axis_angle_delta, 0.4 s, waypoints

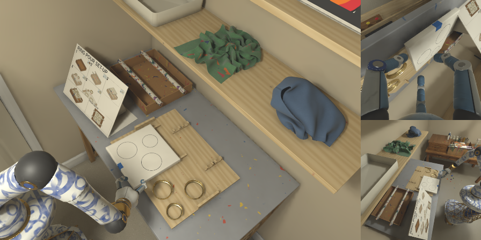R 499 -153 106, 59 55 -59, 43 40 81, 62, tips 0 -39 147, 34 19 147, -34 20 147. Base. Camera 263 -623 1185, 44 45 -78, 78 -63 8

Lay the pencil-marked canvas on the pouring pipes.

position: 0.8 1.2 -4.9; rotation: 0.35 0.64 0.68 0.7; gripper: 6.2; index: 0.0 0.0 0.0
base: 0.0 0.0 0.0
